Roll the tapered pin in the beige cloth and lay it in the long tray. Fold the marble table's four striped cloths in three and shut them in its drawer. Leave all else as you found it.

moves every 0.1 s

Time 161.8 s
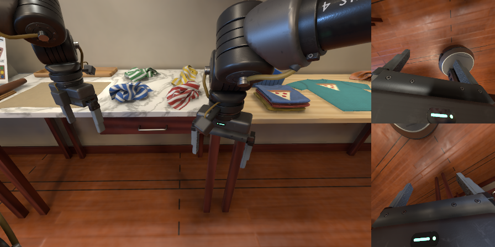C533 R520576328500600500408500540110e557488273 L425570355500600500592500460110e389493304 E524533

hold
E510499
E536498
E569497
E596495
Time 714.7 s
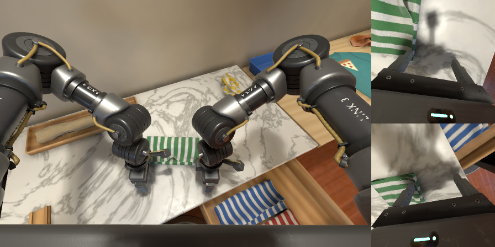C554 R519655303500600501501501400098e563557332 L464654303500600500500500400098e418556331 E500554

R500505499 L500505499
R500503499 L500503500
L500501500
hold
hold
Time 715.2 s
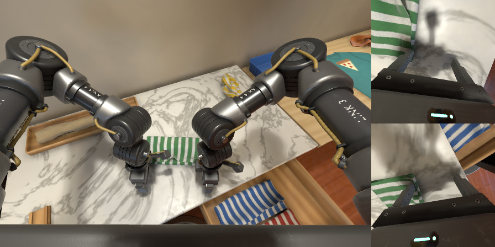C554 R519656303500600501501501400098e563559332 L464656303500600500500500400098e418557331 E500554

R501502500 L500501500
R501503501499501500500 L500503501
R501503501 L499503501
R501502501 L499502500
R502501500 L498501500500501500500
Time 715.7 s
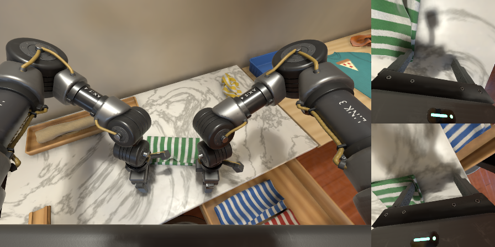C554 R519657303501600500500500400098e564560332 L464657303500600500500500400098e418558330 E500554

R503501500 L497501500
R503500499 L497500500
R503500500 L497500499
R503499500 L497499500
R503498501 L497497500
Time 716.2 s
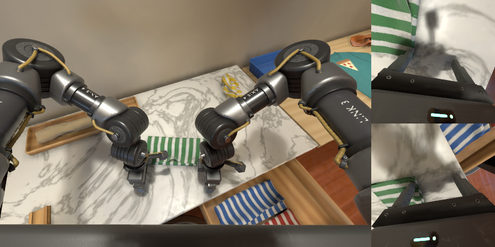C554 R521657303500600500500500400098e566560332 L462657303500600500499500400098e416558330 E500554

R502494501 L498494501
R501491502 L499491502
R500490502e502489502 L500490503
R500491502e501488502 L500490503
R500494502
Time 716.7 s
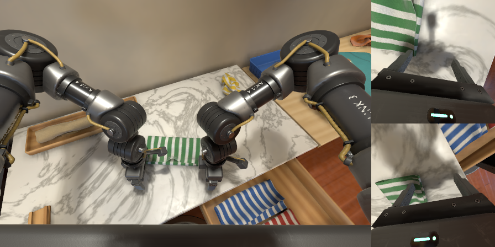C554 R521653304500600500500500400098e566555333 L461652304500600500500500400098e415554330 E500554

hold
L500500500
hold
R500500500500500501496 L501500501500500500496
R500499505 L501500506
R500499510500501500496 L502499512500500501496
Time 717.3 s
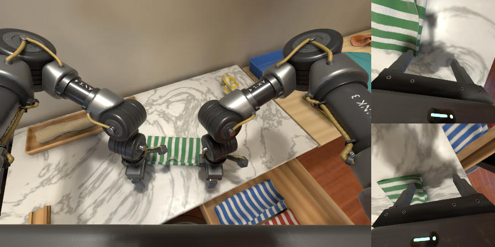C554 R521652306500600500500500400094e567554333 L462652306500600500500500400094e414553330 E500554

R500499514500501500496 L503499517500501501496
R500499516500501500500 L504499519500501500496e499492501
R500499518500501500496 L504499519500501500500
R499499517500501500496 L503499519500501500496
R499500516500501500500 L503499519500501500500
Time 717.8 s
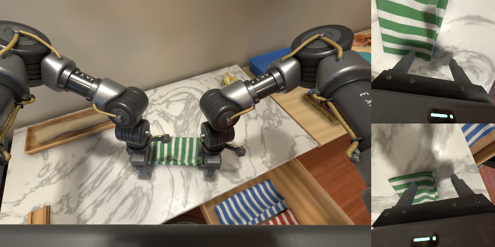C554 R521651314500600499498499400086e570552333 L463651316499600500498500400086e414550330 E500554

R499501515500501500496 L503501518500501500496
R500504511 L502504513
R500507506500501500496 L501508507500500500496
R500510502 L500510503
R500510501501500500496 L500510501500500500496
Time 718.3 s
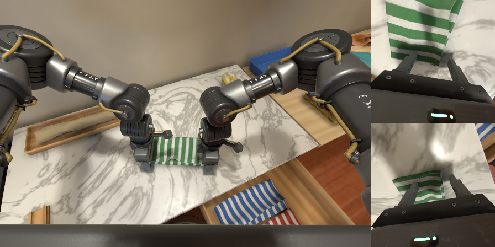C554 R521655318500600499496499400073e571554332 L464655321499600500497500400074e414552330 E500554

R500507500 L500507500
R500503500500500500496 L500503500500500500496
hold
R500500500500500500496 L500499499501500500495
hold
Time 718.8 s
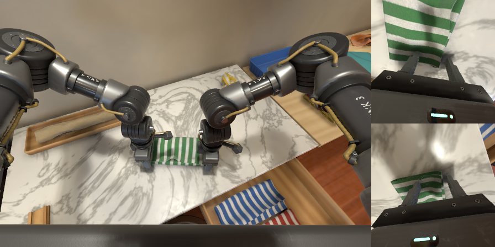C554 R521656319500600500496500400066e571556332 L464656321499600500497500400065e414553330 E500554

L500500500
hold
R500501500 L500502500
R500503499 L500503500
R500504499 L500504500
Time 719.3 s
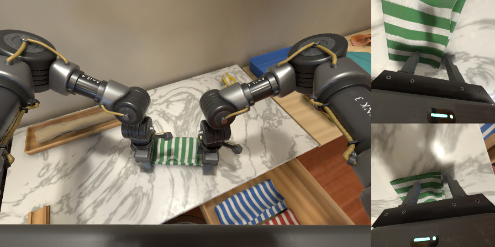C554 R521657318500600500497500400066e571556332 L464657321499600500497500400065e414554330 E500554

R500504500 L500504500
R500503500
R500502500 L500502499
R500502500
hold
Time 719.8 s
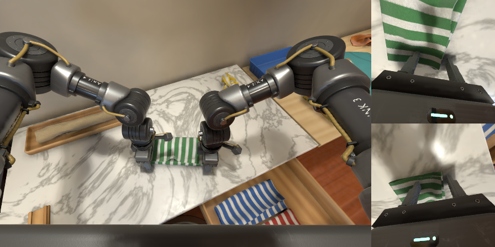C554 R521658319500600500496500400065e571557332 L464658321499600501497501400065e415555330 E500554

L500501500
hold
L500502500
hold
R500502500
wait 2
R500502500499500501495 L500501500499500500496
R500502501 L500501501
R500502503 L500502503
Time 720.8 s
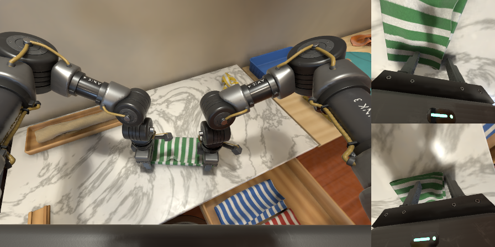C554 R521658319499600500496500400060e572558332 L464658321499600501497501400062e415555330 E500554

R501502503500500500496 L500502503499500500495
R501502503 L500501503
R500501502499500500496 L500501503499500500496
R500501503 L500502503
R500502503499500500496 L500502503500500500496
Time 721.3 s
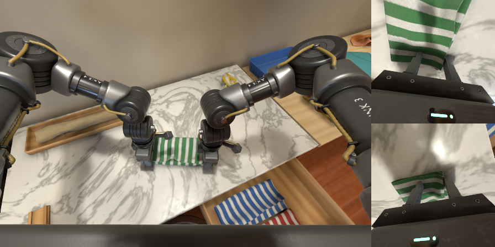C554 R521658320500600500496500400052e572557332 L464658323499600500497500400052e415555330 E500554

R500502503 L500501503
R500502503500500500496 L500501503500500499496
R500502503 L500502504
R501501503499500500496 L500502504499500500496
R501502503
